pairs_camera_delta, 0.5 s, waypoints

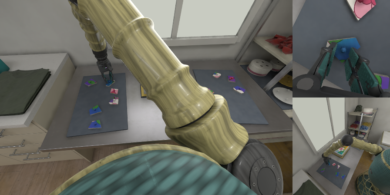R -278 -137 912, 0 64 77, -87 38 -32, 30. Base. Head -32 50. Camera 1430, 0 -64 -77

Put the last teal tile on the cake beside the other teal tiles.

position x=+1 y=+1 z=+2 rotation rx=+0.1 ry=+0.0 rz=+0.0 grip=-21 | base forward=+0 left=+0 turn_left=+0.0
